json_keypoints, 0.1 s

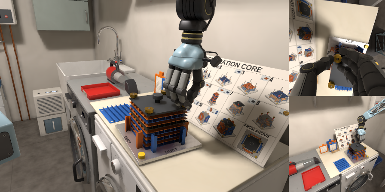R 612 -252 178, 0 0 -100, -96 28 0, 20, tips 0 -20 176, 30 14 177, 0 24 179, -30 13 176. Base. Camera 92 -519 402, 71 60 -36, 65 -76 3
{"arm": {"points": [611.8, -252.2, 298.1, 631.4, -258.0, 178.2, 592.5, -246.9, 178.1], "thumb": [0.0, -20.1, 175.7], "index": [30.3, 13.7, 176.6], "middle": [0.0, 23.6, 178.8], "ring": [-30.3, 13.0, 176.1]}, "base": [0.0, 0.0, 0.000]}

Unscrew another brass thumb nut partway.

{"arm": {"points": [611.0, -252.4, 297.8, 623.7, -254.6, 177.8, 598.5, -250.4, 177.7], "thumb": [0.0, -11.4, 172.5], "index": [30.3, 13.6, 176.7], "middle": [0.0, 12.1, 175.0], "ring": [-30.3, 13.1, 176.1]}, "base": [0.1, 0.0, 0.000]}
